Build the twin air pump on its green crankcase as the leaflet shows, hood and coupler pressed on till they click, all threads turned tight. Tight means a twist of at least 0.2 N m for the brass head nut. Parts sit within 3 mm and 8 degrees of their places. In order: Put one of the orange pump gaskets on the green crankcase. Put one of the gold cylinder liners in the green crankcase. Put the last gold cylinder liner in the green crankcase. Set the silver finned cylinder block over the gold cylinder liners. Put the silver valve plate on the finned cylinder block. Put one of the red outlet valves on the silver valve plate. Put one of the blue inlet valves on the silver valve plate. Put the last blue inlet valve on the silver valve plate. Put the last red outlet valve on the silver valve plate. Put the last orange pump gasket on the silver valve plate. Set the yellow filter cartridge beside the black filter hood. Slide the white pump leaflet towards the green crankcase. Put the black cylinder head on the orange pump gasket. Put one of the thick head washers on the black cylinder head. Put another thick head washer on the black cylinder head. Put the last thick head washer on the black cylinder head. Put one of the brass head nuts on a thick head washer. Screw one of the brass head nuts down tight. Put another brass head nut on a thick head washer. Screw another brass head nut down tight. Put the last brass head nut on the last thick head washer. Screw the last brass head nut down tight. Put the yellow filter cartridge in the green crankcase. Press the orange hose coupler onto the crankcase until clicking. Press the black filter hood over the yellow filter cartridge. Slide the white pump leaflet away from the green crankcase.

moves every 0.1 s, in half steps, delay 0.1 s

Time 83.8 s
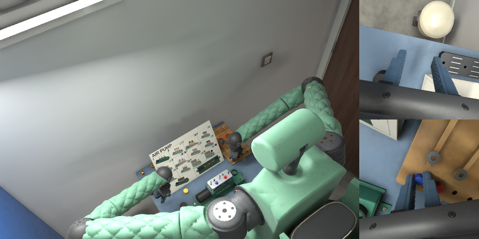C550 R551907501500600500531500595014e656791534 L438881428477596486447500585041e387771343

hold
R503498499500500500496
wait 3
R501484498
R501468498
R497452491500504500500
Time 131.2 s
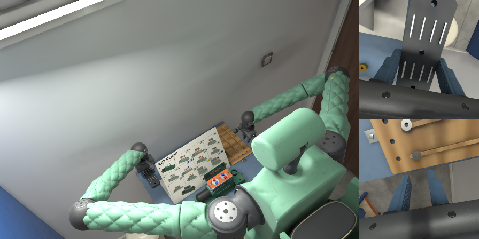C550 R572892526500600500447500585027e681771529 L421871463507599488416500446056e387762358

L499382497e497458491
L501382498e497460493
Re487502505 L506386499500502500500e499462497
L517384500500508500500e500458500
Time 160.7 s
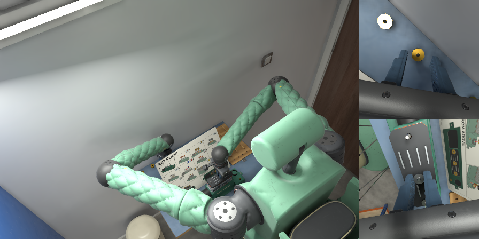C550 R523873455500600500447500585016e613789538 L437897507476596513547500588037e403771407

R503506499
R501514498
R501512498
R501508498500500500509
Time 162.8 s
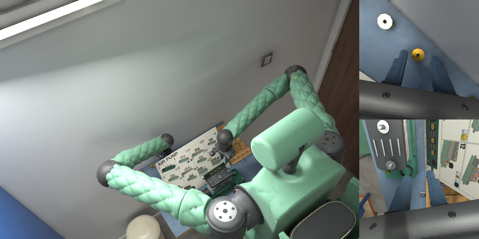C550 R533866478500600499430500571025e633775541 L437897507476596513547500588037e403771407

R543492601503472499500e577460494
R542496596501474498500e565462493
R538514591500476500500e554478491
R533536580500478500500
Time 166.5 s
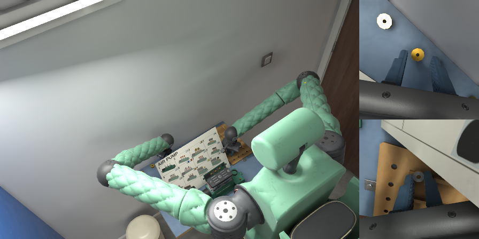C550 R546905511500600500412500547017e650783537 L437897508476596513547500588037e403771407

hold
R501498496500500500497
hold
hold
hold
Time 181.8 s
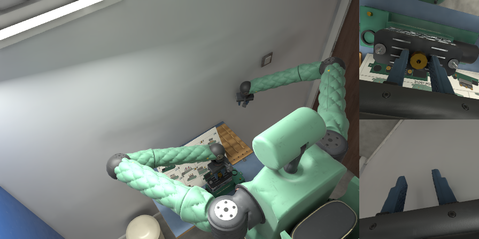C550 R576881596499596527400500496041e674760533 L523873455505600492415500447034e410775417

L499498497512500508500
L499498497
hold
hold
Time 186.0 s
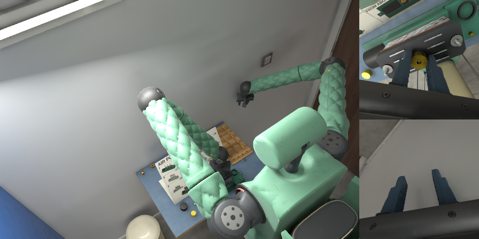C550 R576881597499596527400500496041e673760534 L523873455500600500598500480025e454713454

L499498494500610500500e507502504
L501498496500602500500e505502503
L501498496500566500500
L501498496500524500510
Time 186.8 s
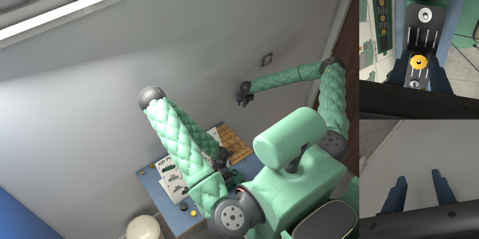C550 R576881596499596527400500496041e673760533 L523873455500600500546500411032e455713455

hold
L499498497500456500500
L501498496500410500500
L496500495500390500500
L496500495500390500500e421572464
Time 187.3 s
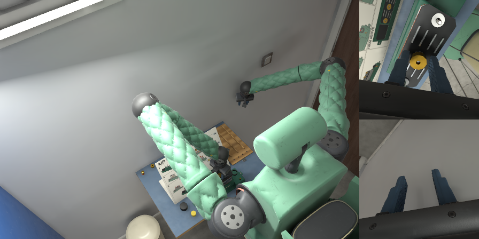C550 R576881596499596527400500496041e673760534 L523873455500600499578500437032e447718451

L498498496500388500500e432570464
L502498497500390500500
L502498497502390501500e446566466
L502498497502388501500
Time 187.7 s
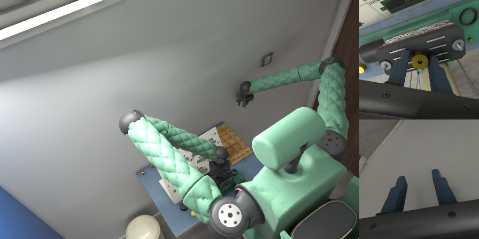C550 R576881596499596527400500496041e673760533 L523873455500600499599500512032e432733443

L499498497501388498500e454566462
L499500497501390498500
L497498498500388500500
L498500496500388500500e470568465
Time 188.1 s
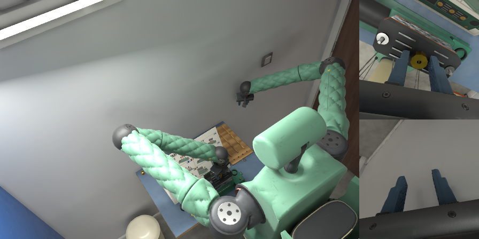C550 R576881596499596527400500496041e673760534 L523873455500600500559500581032e422747435

L499498497500390500500
L502498497500392500500
L501498496502388501500e477564466
L499500497502388501500
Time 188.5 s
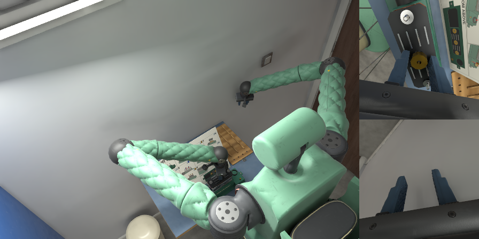C550 R576881596499596527400500496041e674760533 L523873455500600499483501599032e415761427

L499498497500390500500e485564466
L499498497500392500500e486560467
L499498497502390501500
L499498497502390501500e491560467
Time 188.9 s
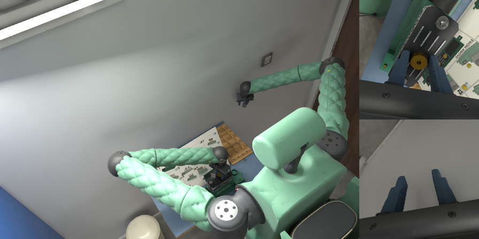C550 R576881596499596527400500496041e674760533 L523873455500600500417500556032e411774420

L499500497500390500500
L501498498501390498500e495556468
L499498497500390500500
L499498497500390500500
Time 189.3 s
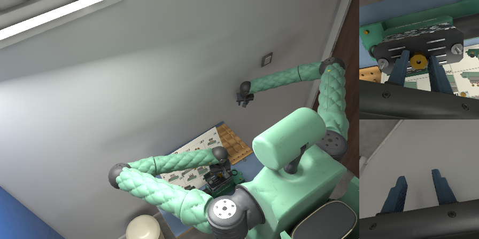C550 R576881596499596527400500496041e674760533 L523873455500600500402500479032e409787412

L501500496500388500500e503560466
L498498496502392501500
L499498497502390501500e508556470
L501500496500396500500
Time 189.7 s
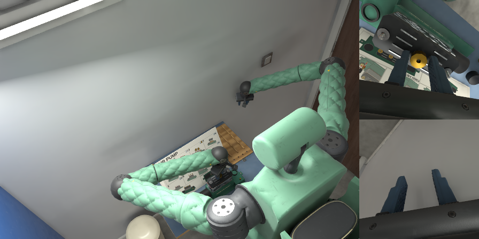C550 R576881596499596527400500496041e673760534 L523873455500600500457500410032e410803402

L499498497500434500500
L499498497500474500500
hold
L499498497500500500468
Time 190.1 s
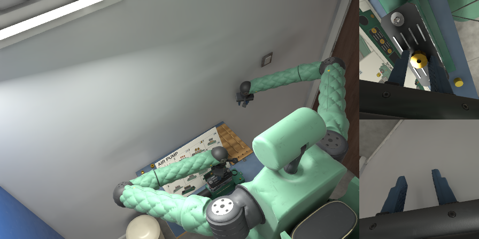C550 R576881596499596527400500496041e673760534 L523873455500600500486500401032e411808400

L499498497
hold
hold
hold
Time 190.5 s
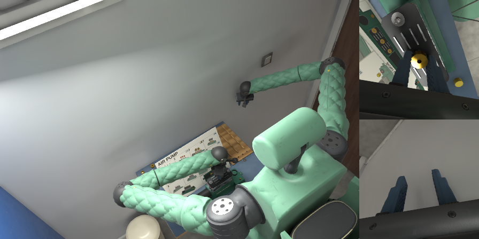C550 R576881596499596527400500496041e673760534 L523873455500600500486500401024e411808400

hold
L501498496500544500500e495470521
L501498496500588500500
L501498496500610500500e493438539
L501498496500610500500
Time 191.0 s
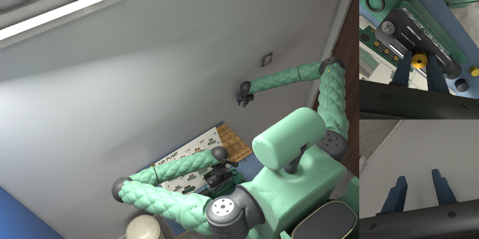C550 R576881596499596527400500496041e673760534 L523873455500600500449500414024e410803403

L501498496500610500500e497440537
L499498494500610500500
L499498494500608500500e502438537
L499498494500608500500
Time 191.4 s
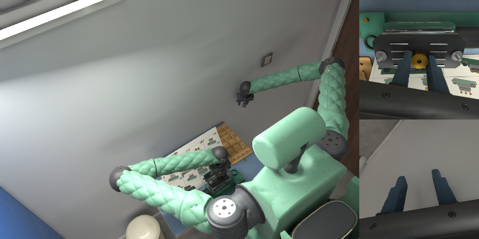C550 R576882596499596527400500496041e673760534 L523873455500600500401500486024e410787412

L499498494500608500500e506438538
L499498494500608500500
L499498494500608500500e512440537
L497498493500612500500e513434538
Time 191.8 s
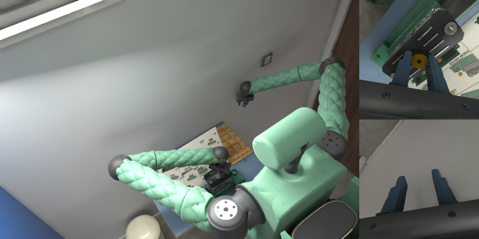C550 R576881596499596527400500496041e673760533 L523874455500600500414500552024e411778417

L497498493500608500500
L497498493500608500500e519436537
L496498495500608500500
L496498495500610500500e525432538
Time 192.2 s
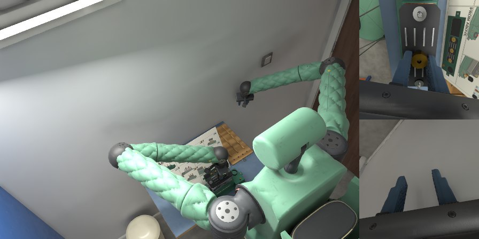C550 R576881596499596527400500496041e674760533 L524874455501600500477500597024e414765425

L496498495502608501500
L498498496502608501500e534438540
L498498496502608501500
L498498496502606501500e540432541
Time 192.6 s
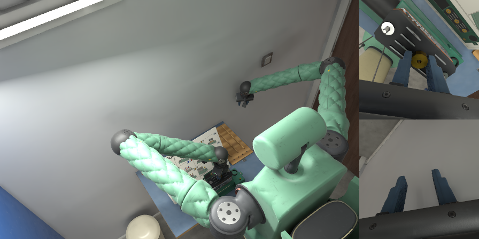C550 R576881596499596527400500496041e673760534 L524874455501600500553500585024e419752432

L497498498502608501500
L497498498502610501500
L498498499502608501500e551434539
L499498497502610501500
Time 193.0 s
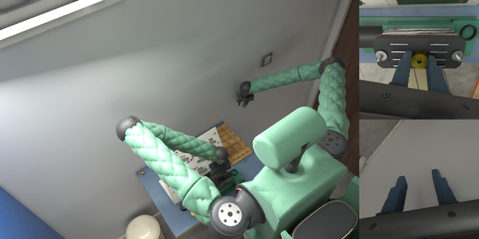C550 R576882596499596527400500496041e673760534 L523874455501600499597500523024e427739440

L499498497502608501500e566434542
L499498497502610501500
L499498497502606501500e579434541
L499498497503598499500
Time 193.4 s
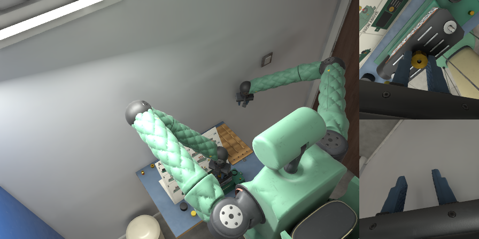C550 R576881596499596527400500496041e673760534 L523874455500600499585500447024e440725448

L501498498502562501500
L501498496502526501510
L501498496501504498508
L501498496501500498500
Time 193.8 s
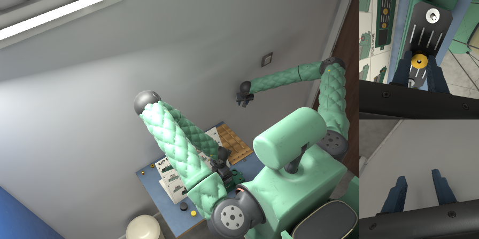C550 R576881597499596527400500496041e673760534 L523874455500600499559500419024e450716453

hold
hold
hold
hold
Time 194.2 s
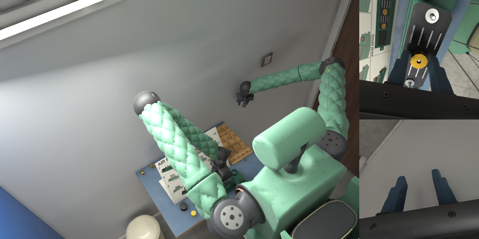C550 R576881596499596527400500496041e674760533 L523874455500600500559500419032e450717453

L499500497
hold
hold
hold
L501498496500456500500e477524492
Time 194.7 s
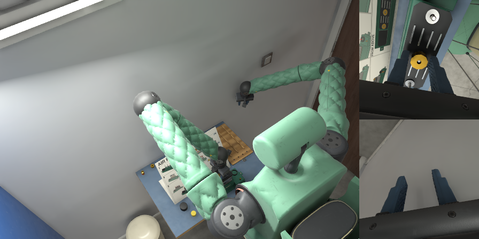C550 R576881596499596527400500496041e673760534 L523874455500600500559500419032e449717452

L501498496500410500500
L498498496500392500500
L498498496500390500500e436568466
L499498497500390500500
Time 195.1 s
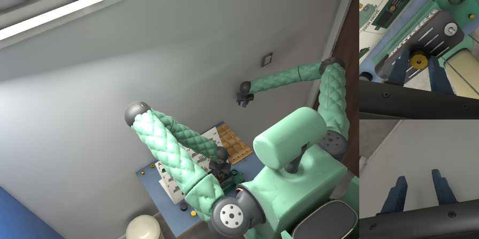C550 R576881596499596527400500496041e673760534 L523874455500600500595500468032e438726447

L501498498500392500500e447564467
L502500497500390500500
L501498496500390500500e457570464
L498500496500390500500
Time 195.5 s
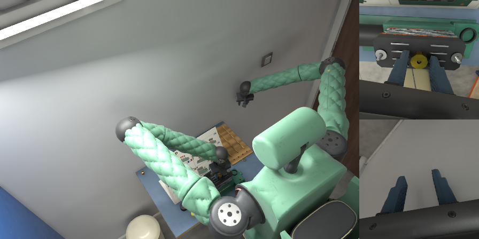C550 R576881596499596527400500496041e673760533 L523874455500600499589500546032e427740440

L499498497500388500500
L499498497502388501500e466566465
L499498497502390501500
L499500497500390500500e475562466
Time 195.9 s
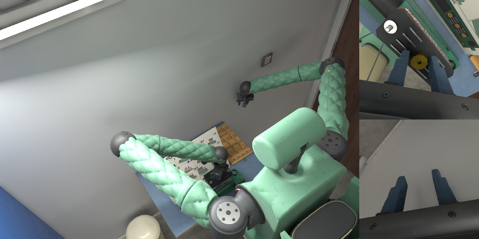C550 R576881596499596527400500496041e674760533 L523874455500600500528500596032e418754431

L499500497500390500500
L499498497502390501500e479558467
L501498496502388501500
L499498497501390498500e486562464
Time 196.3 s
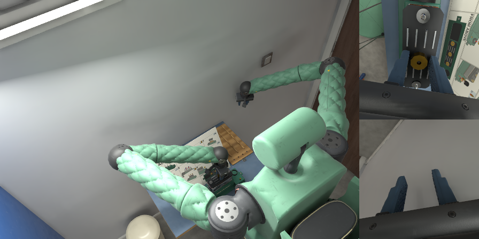C550 R576881596499596527400500496041e673760533 L523874455500600500450500587032e413767424

L499500497501388498500
L499498497500390500500e491558467
L501498496500390500500
L499498497502390501500
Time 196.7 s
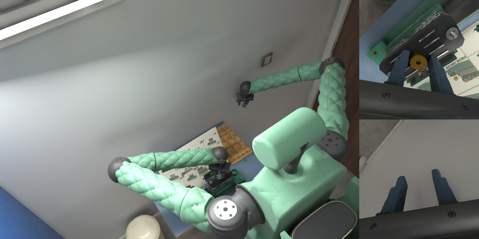C550 R576881596499596527400500496041e674760533 L523874455500600500403500523032e410780416

L499500497500388500500e498560467
L499498497500390500500
L499498497500388500500
L501500496500388500500e505560467
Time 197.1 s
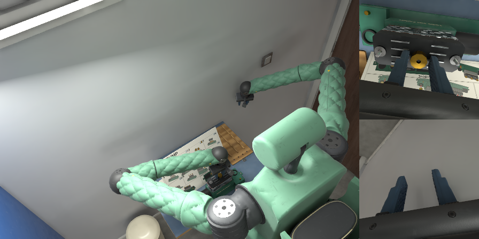C550 R576881596499596527400500496041e673760533 L523874455500600500416500446032e409793408

L501500496500388500500
L499498497500392500500e510554471
L499498497500396500500
L499498497502432501500
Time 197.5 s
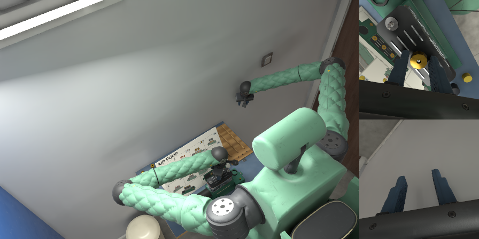C550 R576881596499596527400500496041e673760533 L523874455500600500489500401032e411808399

hold
L499498497500496500500
L499498497500500500468
hold
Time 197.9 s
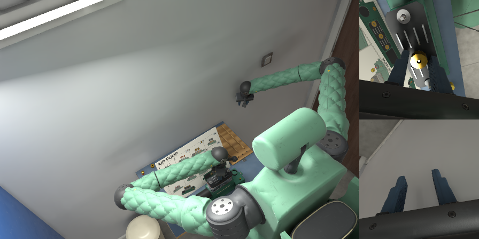C550 R576881596499596527400500496041e673760534 L523874455500600500501500400032e411811398

hold
hold
hold
hold
L501498496500546500500e495470521
